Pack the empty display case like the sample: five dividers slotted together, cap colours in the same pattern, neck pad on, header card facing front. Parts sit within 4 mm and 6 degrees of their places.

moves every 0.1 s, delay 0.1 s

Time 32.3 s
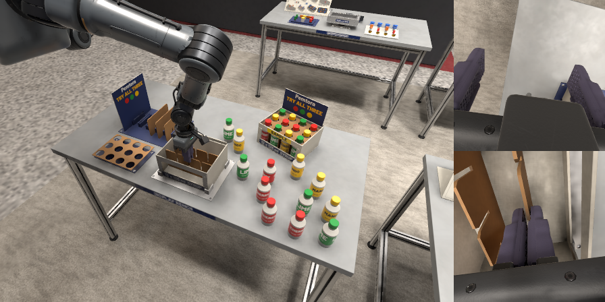C544 R462688436500600500454500411006e485563389 L383640619505600505591498458094e347609538

hold
hold
hold
hold
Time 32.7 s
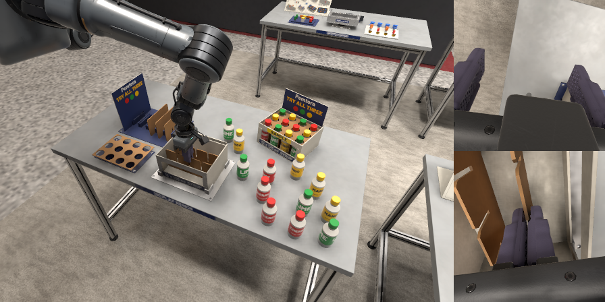C544 R462688436500600500454500411006e485563389 L383640619505600505591498458094e347609538

hold
hold
hold
R500500500500500500514
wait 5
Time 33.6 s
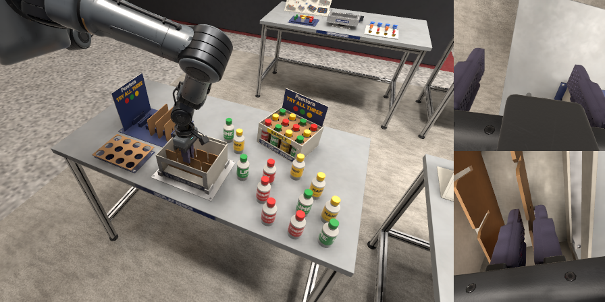C544 R462688436500600500454500411020e485563389 L383640619505600505591498458094e347609538

hold
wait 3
R500489500500500500524
R500476501
R500463503500498500500
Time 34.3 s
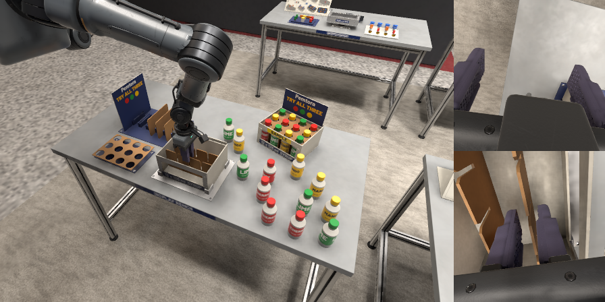C544 R462683436500600500454500411020e485561387 L383640619505600505591498458094e347609538

R498457506500495500500e502478491
R495466515500490500500e504486506
R491479524499484500500
R489489528499481500500
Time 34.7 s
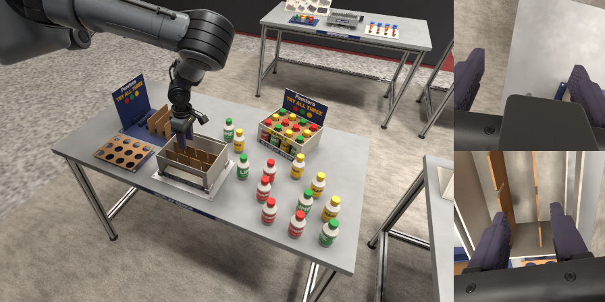C544 R460668442500600500468500405044e487555388 L383640618504600505591498458094e347609538

R490493528500481500500
R490496527500482500500
R490497528500482500500
R490498528500481500500
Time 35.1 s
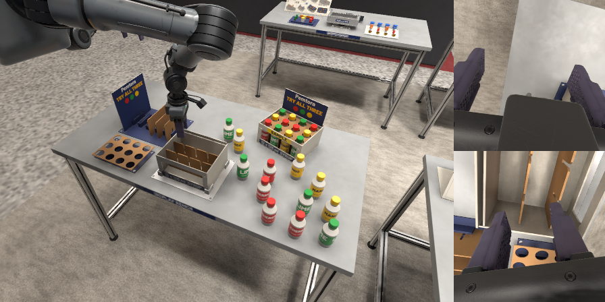C544 R456666455500600500496500400044e489556402 L383640619504600505591498458094e347609538

R490498527500481500500
R490499527500482500500e499499535
R491500528500482500500
R490500528500481500500
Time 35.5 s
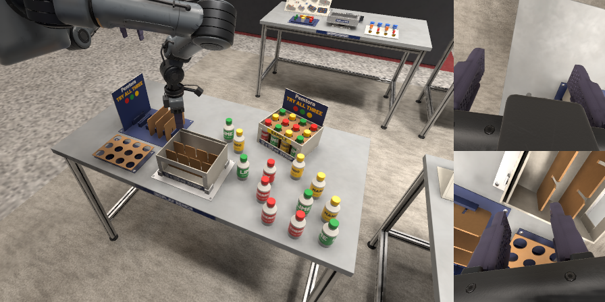C544 R453665467500600500524500403044e490556417 L383640619504600505591498458094e347609538

R490500527500481500500
R490500527500482500500
R490501527500482500500
R490503528500482500500
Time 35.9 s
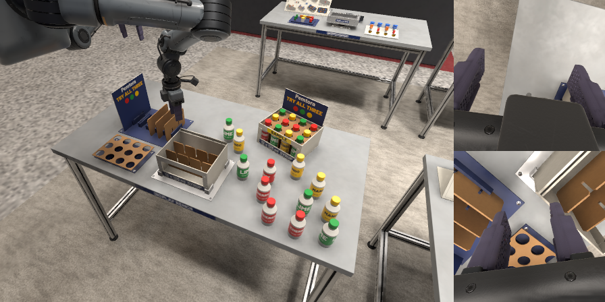C544 R449666480501600500551499414044e487557431 L383640619504600505591498458094e347609538

R490504528500482501500
R490506527500481500500
R491508527500481500500
R490513527500482500500e485504529
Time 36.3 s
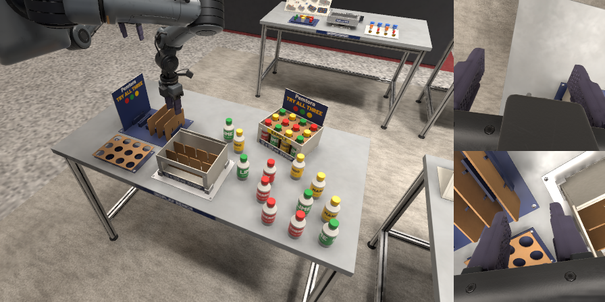C544 R445669492500600500574500432044e483559444 L383640619504600505591498458094e347609538

R490518526500482500500e483506529
R491525523501484500500
R493530518501488500500
R497526511500493500500
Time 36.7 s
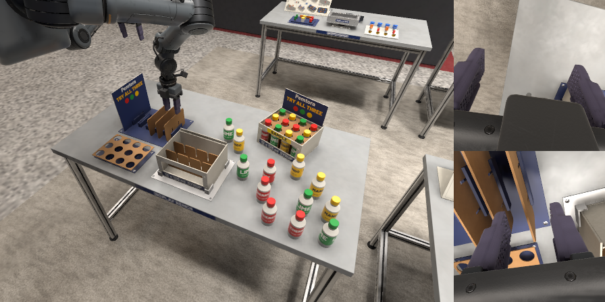C544 R442679502500600500587500452044e475564455 L383640619504600505591498458094e347609538

R499519504500497500500
R500510501
hold
hold
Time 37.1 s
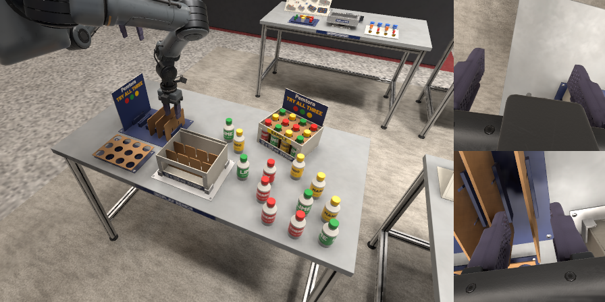C544 R441684504500600500589500454044e473567457 L383640619504600505591498458094e347609538

hold
R500509500500500500460
R501516500500500500460
R500512499500500500460
R500504500
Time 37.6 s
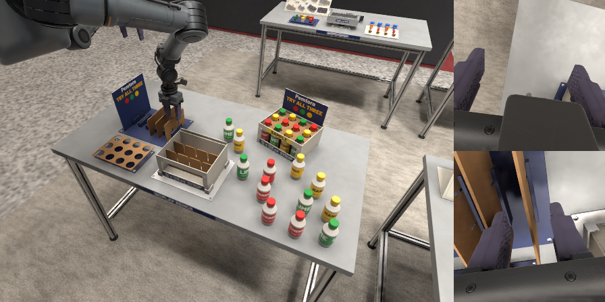C544 R441689504500600500589500454044e472570457 L383640619504600505591498458094e347609538

R500500500500500500460
R500500500
hold
hold
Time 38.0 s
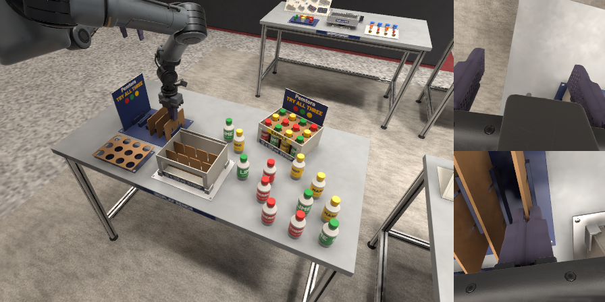C544 R441689504500600500589500454002e472570457 L383640619505600505591498458094e347609538

hold
hold
R500499500
R500496500
R500487500
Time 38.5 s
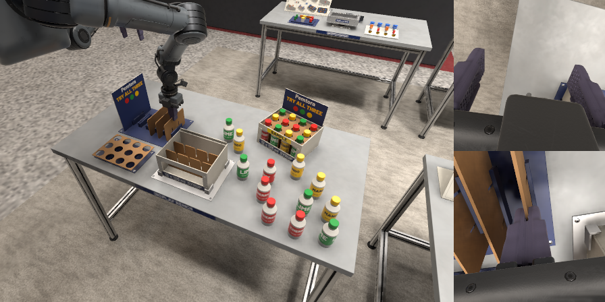C544 R441688504500600500589500454002e472570457 L383640619504600505591498458094e347609538

R501477499
R503464496
R504455491e517470489
R507453483e520467482
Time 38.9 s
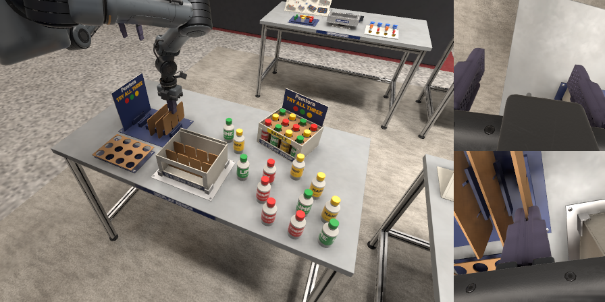C544 R442673501500600500589500454002e478560453 L383640619505600505591498458094e347608538

R511457475e521469475
R515465466
R517473459
R519483454
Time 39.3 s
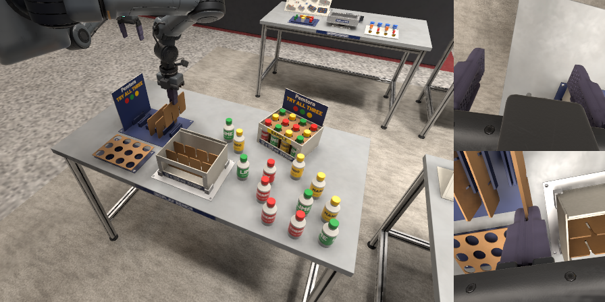C544 R448657487500600500589500454002e486549438 L383640619505600505591498458094e347608538

R521491453
R521496452
R521500451e508494446
R521502452e504499441
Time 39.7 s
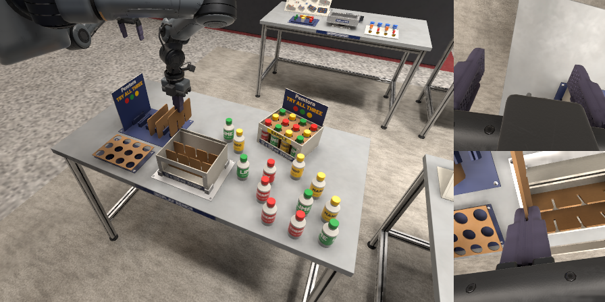C544 R456655466500600500589500454002e491545414 L383640619505600505591498458094e347609538

R521503453e499506435
R519506455e494507440
R517508461e491507447
R512509474e492507465
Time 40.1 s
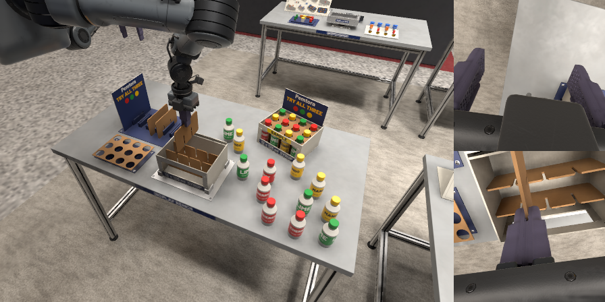C544 R464657446500600500589500454002e488548388 L383640619505600505591498458094e347608538

R507510485
R503506494
hold
hold
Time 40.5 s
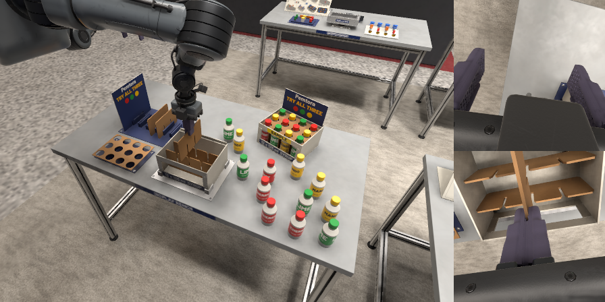C544 R465660442500600500589500454002e486549384 L383640619505600505591498458094e347609538

hold
R500502500
R501505500
R501508500
R500509500
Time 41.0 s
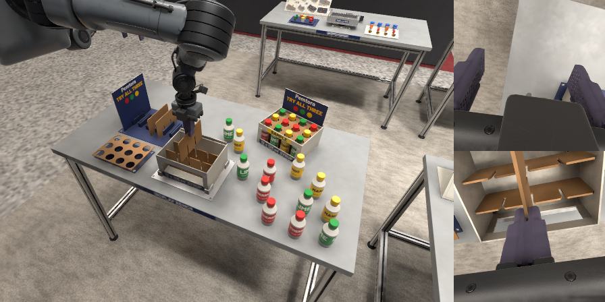C544 R466662442500600500589500454002e486550384 L383640619505600505591498458094e347609538

R499511500
R500511500
R500509500
R500507500
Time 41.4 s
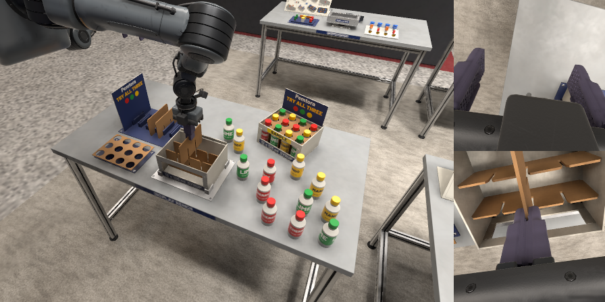C544 R466666442500600500589500454002e487552386 L383640619504600505591498458094e347609538

R500506500
R500505500
R500506500
R500507500
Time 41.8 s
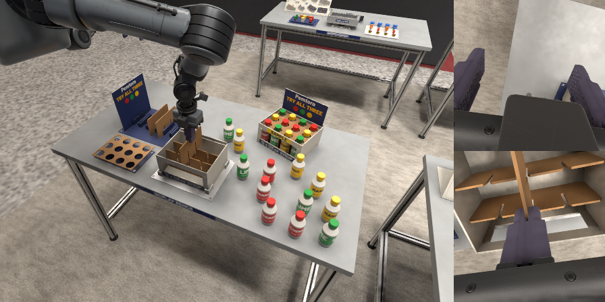C544 R466669442500600500589500454002e487553387 L383640619504600505591498458094e347609538

hold
R500501500
hold
hold
R500509500
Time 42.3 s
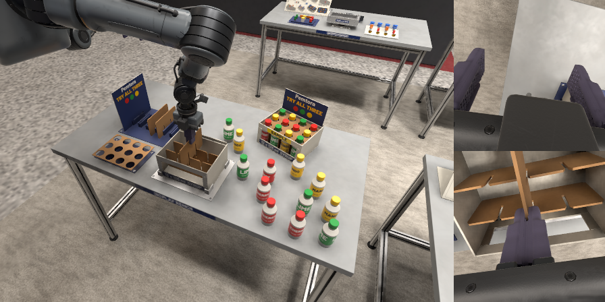C544 R466670442500600500589500454002e487554387 L383640619505600505591498458094e347609538

R500517500
R500517500
R500515500
R500520500
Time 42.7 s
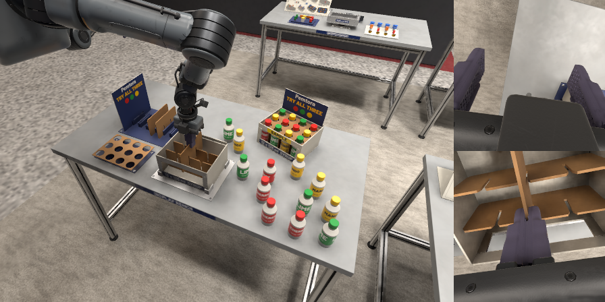C544 R466676442500600500589500454002e487557390 L383640619504600505591498458094e347609538

R500525500e497517506
R500524500e497516505
R500519500e498511506
R500510500e499506504
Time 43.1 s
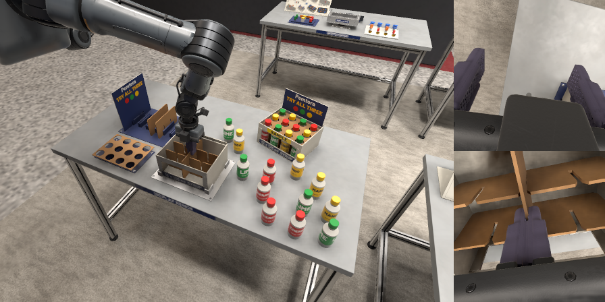C544 R466686442500600499589500454002e486563394 L383640619504600505591498458094e347608538

Re500501501
R500500500
hold
hold
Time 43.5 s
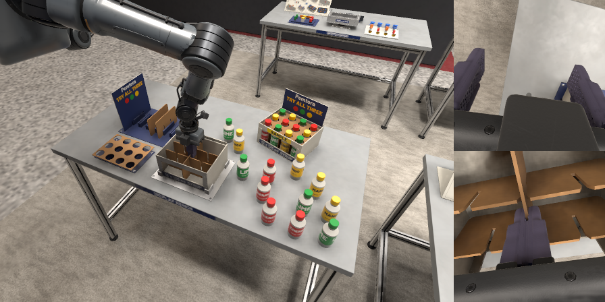C544 R466688442500600500589500454002e486564394 L383640619504600505591498458094e347609538

hold
R500500500500500500540
R500500500500500500540
R500500500500500500540
R500500500500500500540
R500500500500500500537
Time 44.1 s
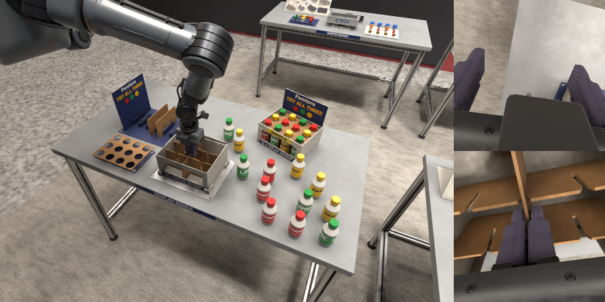C544 R466688442500600500589500454022e486564394 L383640619505600505591498458094e347609538

hold
hold
hold
R500494500
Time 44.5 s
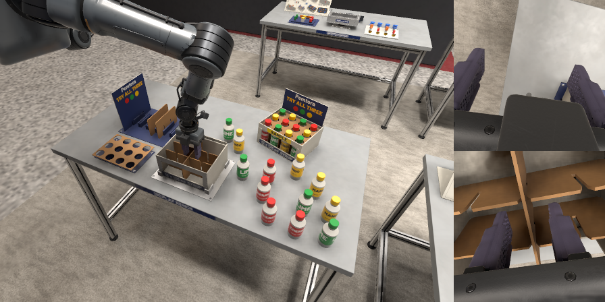C544 R466688442500600500589500454044e486564394 L383640619505600505591498458094e347609538

R500484500
R500471501
R498458504
R492458513
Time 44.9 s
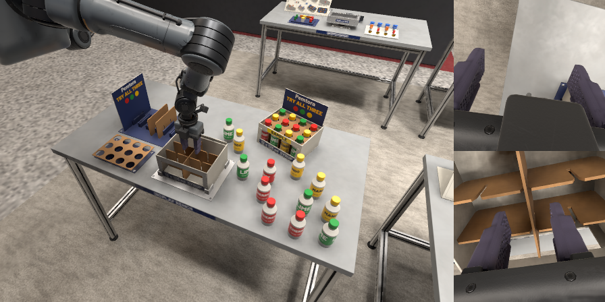C544 R465676443500600500589500454044e486558389 L383640619505600505591498458094e347609538

R484470529
R476482542e507501546
R473490547e505505555
R474495547e500508558
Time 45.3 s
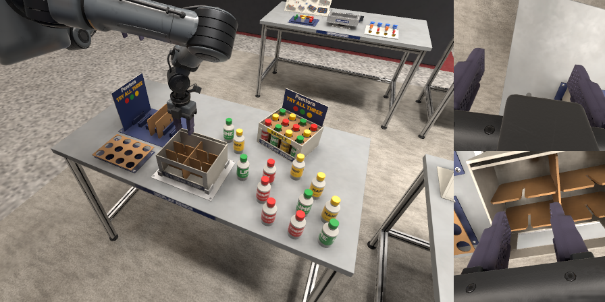C544 R457666459500600500589500454044e489557405 L383640619504600505591498459094e347608538

R473499546e496509556
R473500547e491509556
R473500547e487508554
R473502547
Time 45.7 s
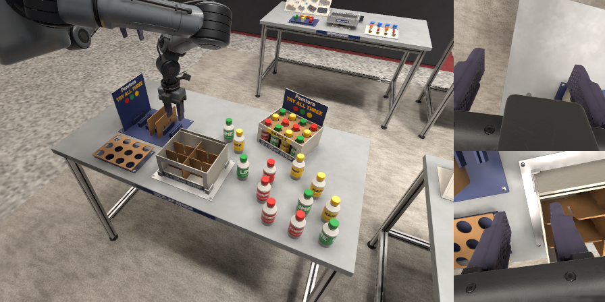C544 R446666480500600500589500454044e487561430 L383640619504600505591498458094e347608538

R474505547
R475511545
R475517543
R479525536
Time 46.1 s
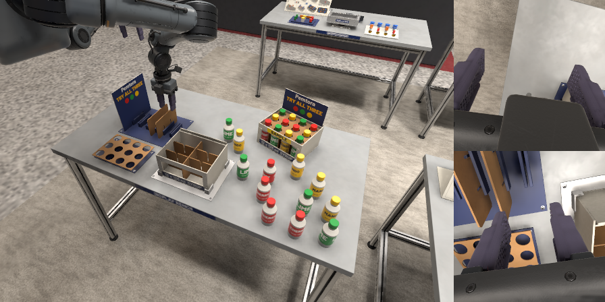C544 R436670501500600499589500454044e477567451 L383640619504600505591498458094e347608538

R485531526
R492530514
R497524506
R500514502
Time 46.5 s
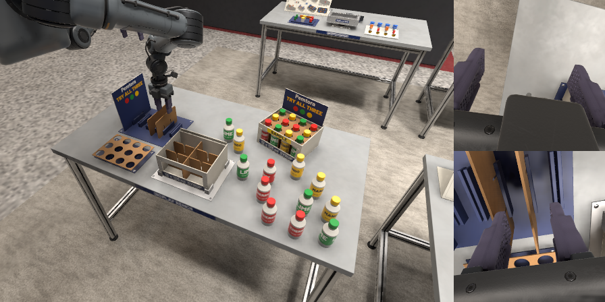C544 R431683509500600499589500454044e468575458 L383640619504600505591498458094e347608538

R501506500
R501501500
hold
hold
R501509500501500500460
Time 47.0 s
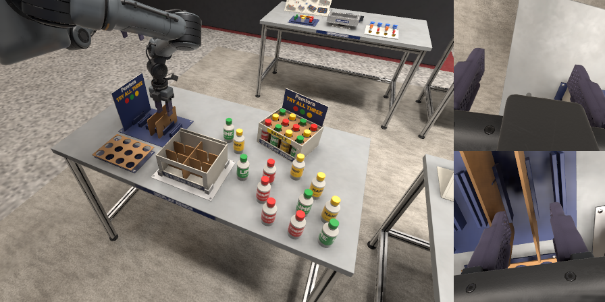C544 R431684509500600500589500454044e468576458 L383640619505600505591498458094e347608538

R501517500501500500460
R500513499500500500460
hold
hold
